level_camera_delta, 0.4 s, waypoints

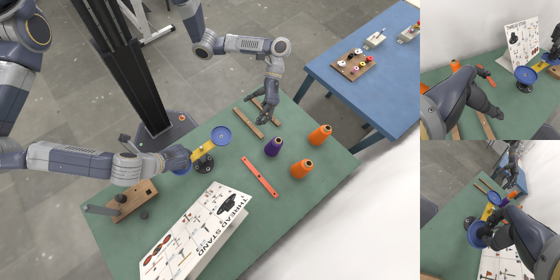R -119 682 218, 3 100 2, 80 -4 60, 23, tips 16 27 124, 25 65 125, 6 65 125, -10 43 56, -22 42 51. L 158 697 429, -56 79 -23, -38 0 93, 96, tips 15 11 124, 24 -103 125, 6 -104 125, -10 -40 66, -22 -39 60. Base. Camera 900, -1 92 40, 100 1 0

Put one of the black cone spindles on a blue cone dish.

R498509499502500497485t503525491i497485495m500488495r500500500l500500500 L500500500t500499500i500498500m500500500r500500500l500500500 B500500500
